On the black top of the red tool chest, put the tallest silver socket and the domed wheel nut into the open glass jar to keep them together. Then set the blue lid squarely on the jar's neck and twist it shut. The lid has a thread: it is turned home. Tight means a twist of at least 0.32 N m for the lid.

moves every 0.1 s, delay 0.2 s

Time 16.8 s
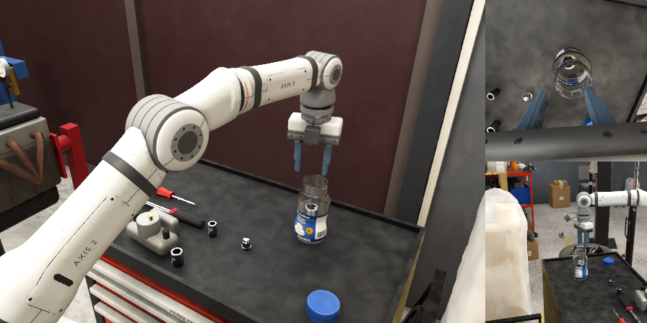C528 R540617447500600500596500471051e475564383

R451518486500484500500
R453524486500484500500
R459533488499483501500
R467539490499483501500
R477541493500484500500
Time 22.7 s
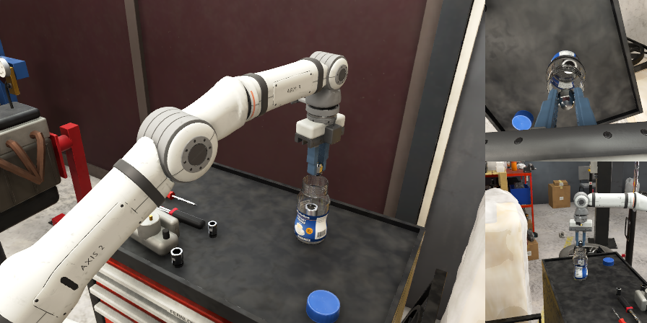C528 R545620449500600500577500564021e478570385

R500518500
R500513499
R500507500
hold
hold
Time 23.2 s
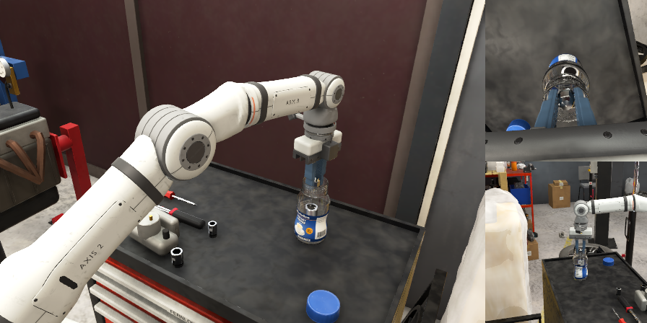C528 R545629449500600500577500564021e477569385

hold
R500499499500500500510
R500500499500500500504
R500500500
hold
hold
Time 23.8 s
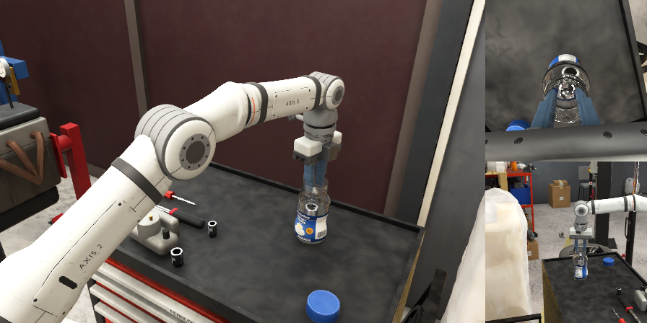C528 R545629449500600500577500564025e477569385

hold
R500494500
R500485500
R500476499
R499472499
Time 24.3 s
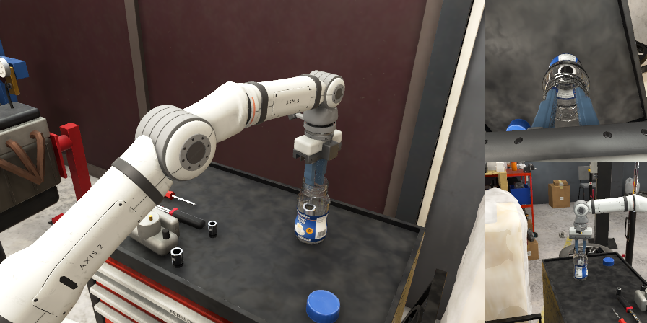C528 R545628450500600500577500564025e477569385

R499474500
R500479500
R500487500
R500494500
hold
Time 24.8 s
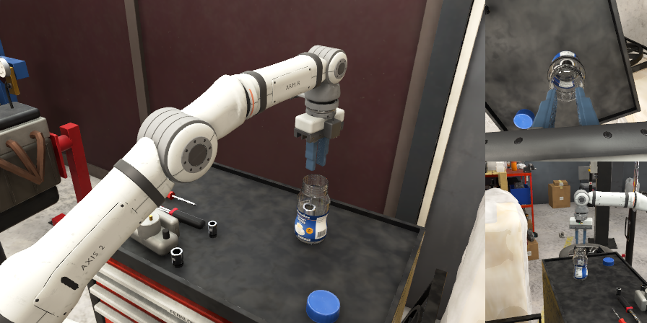C528 R545615449500600500577500564025e478570386

hold
hold
R500496492500496500540
R500493484500492500540
R499497472500490500540
R499505463500488500540
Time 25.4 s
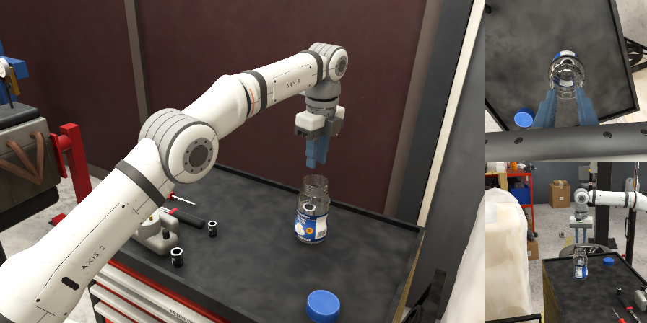C528 R545614448500600500574500567027e477567384

R499512455500487500540
R498517451500486500540
R498520449500486500500
R498521450500487500500
R499523451500487500500
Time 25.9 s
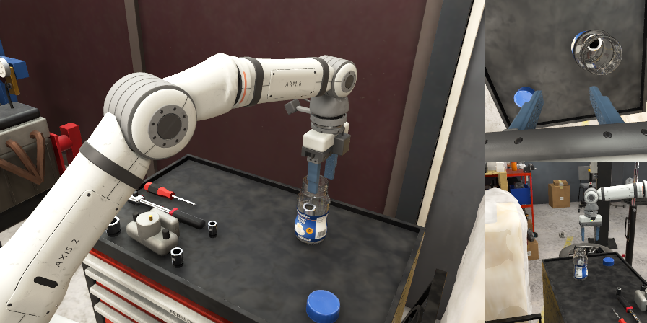C528 R544619425500600500557500582073e470548367

R499525452499486500500
R499528455499486500500
R499531459500486500500
R499532466500487500500
R499532474499488500500
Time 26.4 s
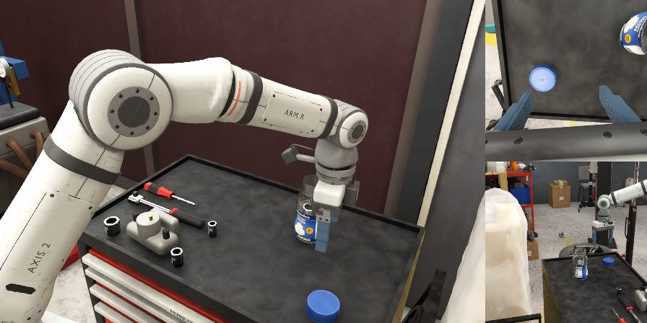C528 R544632400500600500534500594090e468542355

R500530483499490499500
R500527490500492499500
R500522495500494500500
R500517498500496500500
R500509499500498500500
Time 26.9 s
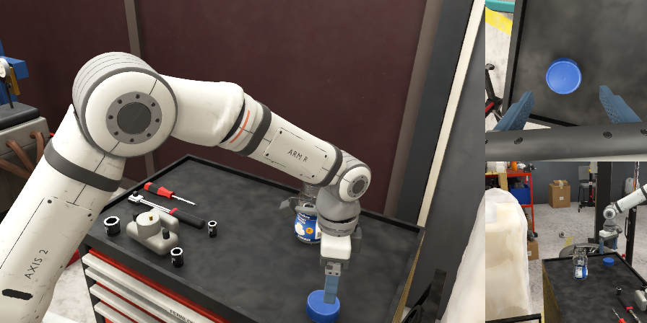C528 R544647390500600500516500599090e471542353

hold
hold
hold
R498508501500500500488
R496517501
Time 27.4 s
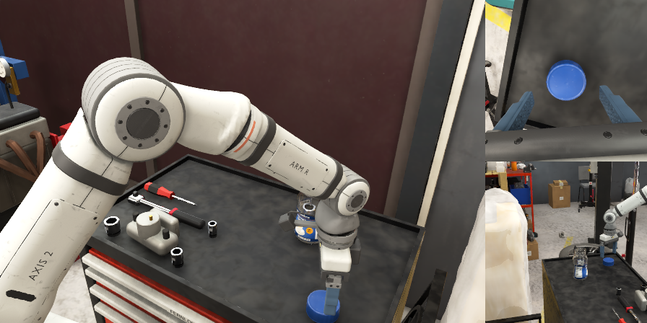C528 R544652389500600500512500599090e472544354

R496522501
R498521501
R499518500
R499514500
R500507500
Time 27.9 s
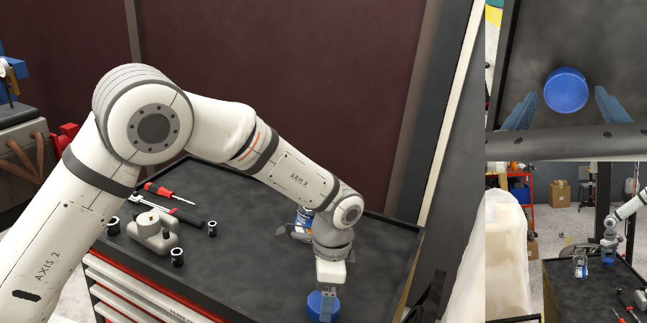C528 R542660389500600500512500599078e475546356

hold
hold
R500500500500500500460
R500500500500500500460
R500500500500500500460
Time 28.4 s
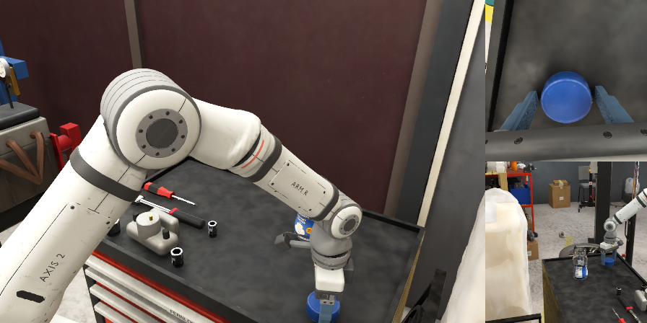C528 R542664389500600500512500599078e476548356

R500499500500500500460
R500500500500500500490
R500500500500500500490
R500498500500500500490
R500490501500499500500
R500481502500497500500
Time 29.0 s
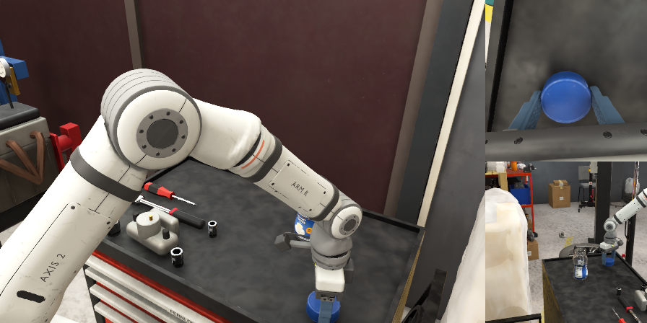C528 R542664389500600500512500599064e476548356

R499470504500495500500
R499463507500493499500
R500457513501492499500
R500454519501491499500
R500455526502490498500
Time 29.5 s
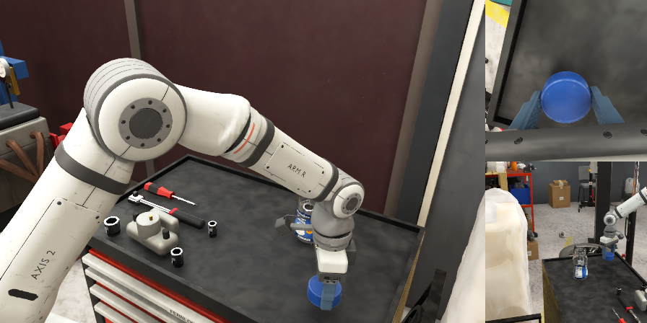C528 R542650392501600500504500600064e470542355

R500459533502490497500
R500464538503490497500
R501468542503491496500
R501472545503491496500
R501475547503491496500
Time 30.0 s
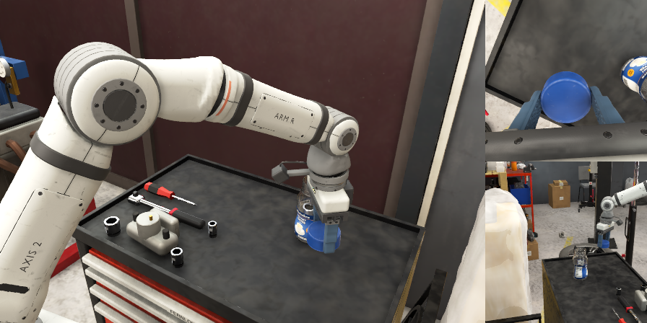C528 R542628408505600505486496599064e465540358

R501478547503492495500
R501480546503492495500
R501484543503492496500
R502490539502492496500
R503497533502492496500
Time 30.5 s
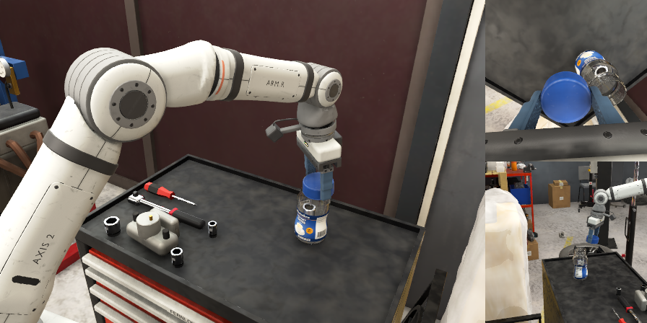C528 R543616431512599510472493596064e465544366

R503503527502493497500
R503508517501495498500
R503511509500497499500
R502508504
hold
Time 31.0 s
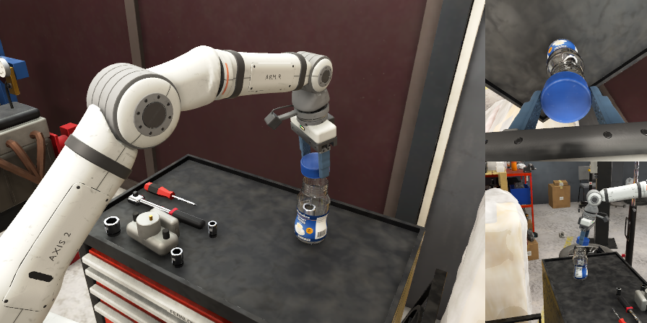C528 R544616447516598515458493591064e468551375

hold
hold
R500500500500499500500
R500501500
R500506500
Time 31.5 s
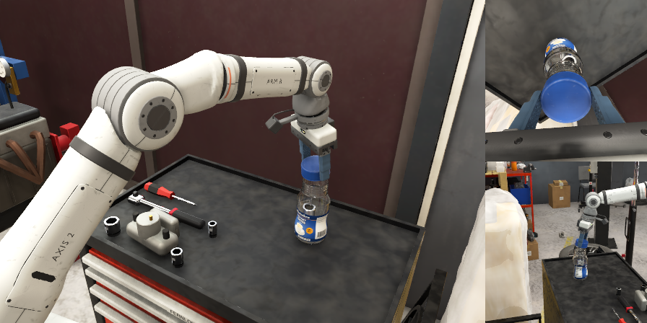C528 R544618448516598515457493590064e468552375

R499512500
R499513500
R500510500
R502505501
R503501502
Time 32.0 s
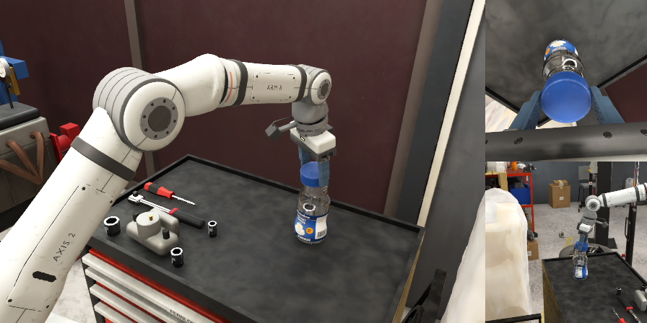C528 R544622448516598515457493590064e468552376

R503499503
R503499503499500501500
R502501502496500504500
R501504501494500507500
R500509500492500509500
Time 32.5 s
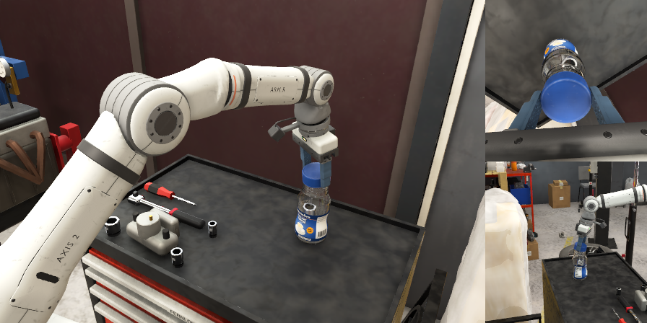C528 R546622449514598514457494590064e470554377

R500511500492500508500
R500512500494500506500
R500511500496500504500
R500507499
R500502500
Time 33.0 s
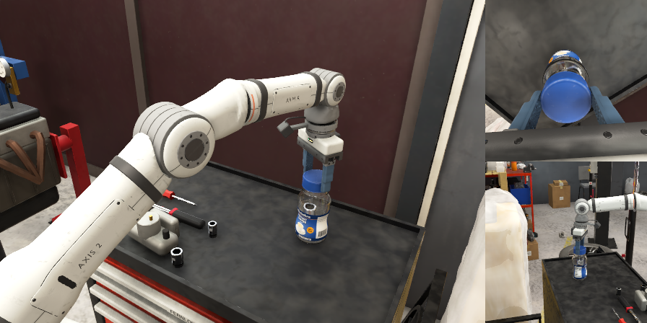C528 R546628449501600501458500591064e477567384

hold
R500502500500500500500
R500502500500501500500
R500504501500508500500
R501505501500518500500
R501506501500534500500
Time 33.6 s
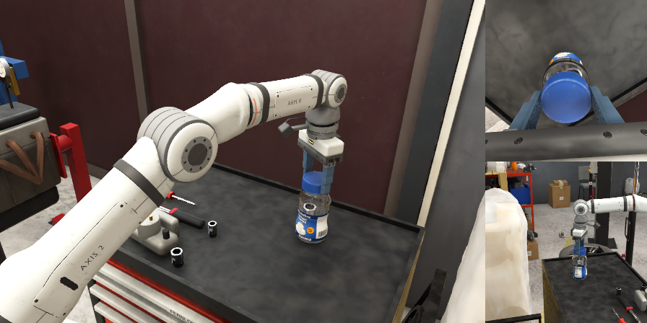C528 R546628449500600500459500591064e478570385

R501507501500548500500
R501507501500555501500
R501508501500557501500
R501508501500557500500
R500508501500557501500
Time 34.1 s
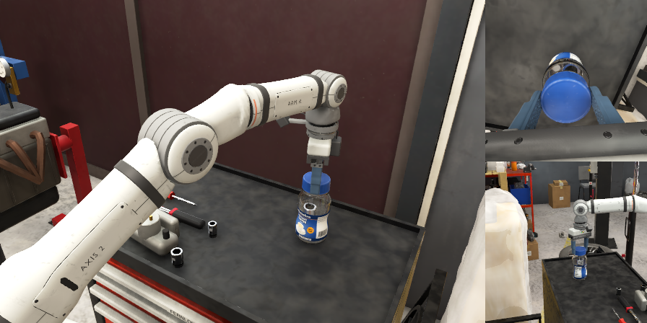C528 R546628449500600500533500594064e478570386

R500509501500557501500
R501509501501557501500
R501510501501557501500
R501510501501557501500
R501511501501557501500
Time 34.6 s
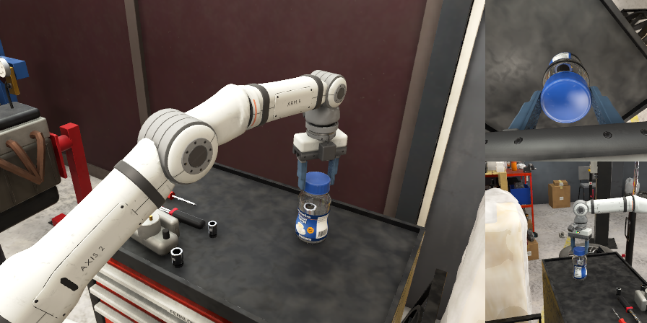C528 R546628449500600500600500508064e478571386

R501511501501557501500
R501512502501557501500
R501512502501557501500
R501513502501557501500
R501513502501557500500
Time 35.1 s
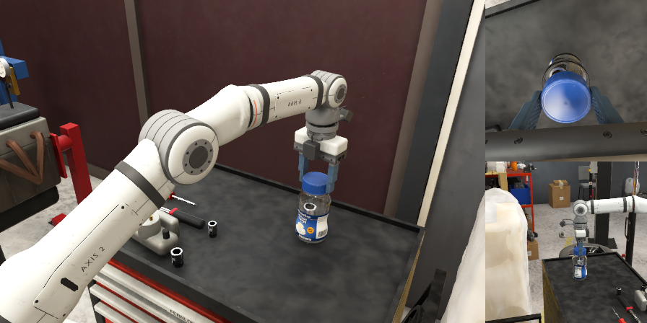C528 R546629449500600499566499425064e479571386

R501514502501557500500
R501514502501557500500
R502515502501557500500
R502515502501556500500
R502515502501551500500
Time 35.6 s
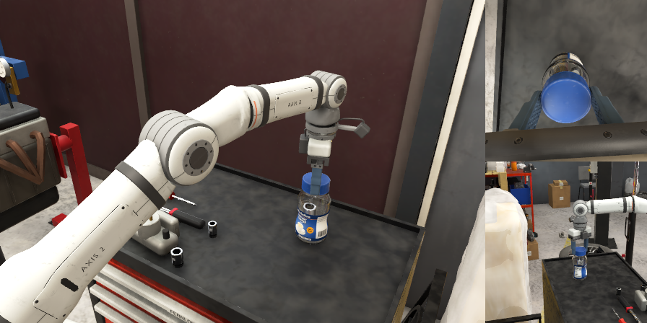C528 R546629449500600499458499409064e479572386

R502516502501543500500
R503517503501533500500
R503519503501525500500
R503519503501519500500
R503519502500515500500
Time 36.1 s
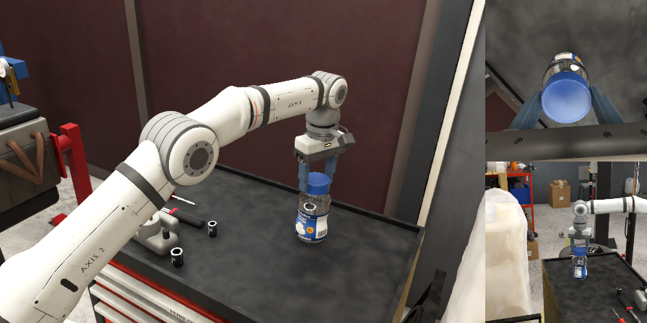C528 R546629449500600500409500458064e479572386

R503519502500512500500
R502519502501509500500
R502519502500505500500
hold
R502519503500501500500
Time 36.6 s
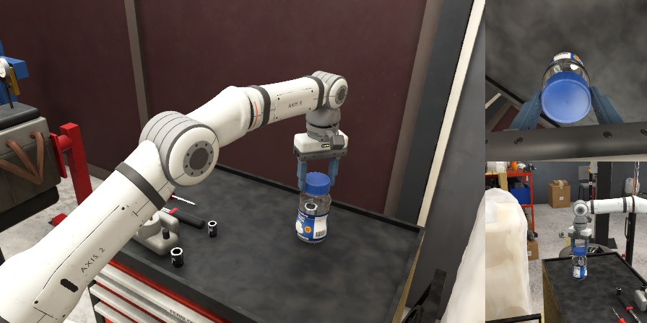C528 R546629449500600500403500475064e479572386

hold
R502518502
R501510501
R500503500
R499502500
hold
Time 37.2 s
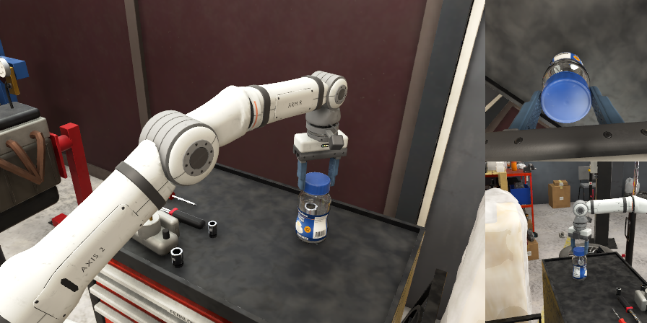C528 R546629449500600500403500476064e479571386

hold
hold
R501508501
R502514502
R503518502500502500500
R503521503500503500500
